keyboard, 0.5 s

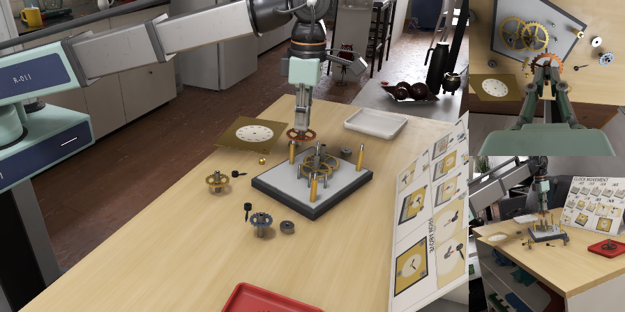R 129 326 707, 0 100 0, -34 0 -94, 11. Base. Camera 489, -1 50 87, 100 1 0

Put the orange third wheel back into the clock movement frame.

> f24 x11
